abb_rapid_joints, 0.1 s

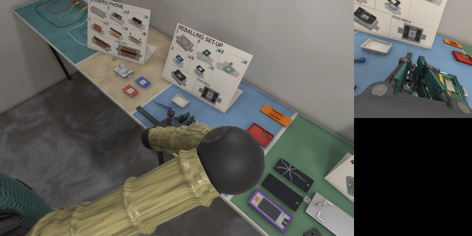R joints 129 42 19 129 13 69 136, 744 -341 57, 87 -26 -41, -29 -96 0, 14. Torso joints 547. Base. Camera 218 -550 856, 52 26 -81, 44 -90 -1
MoveAbsJ [129.3,41.9,19.2,129.2,13.0,69.4,136.0], vmax, fine, tool0;
g_MoveTo 14.3;
Set_torso [546.6];
Set_base [0.0,0.0,0.0];

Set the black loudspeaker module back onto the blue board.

MoveAbsJ [129.1,41.9,19.3,129.2,13.0,69.8,136.1], vmax, fine, tool0;
g_MoveTo 12.5;
Set_base [-0.1,0.0,0.0];
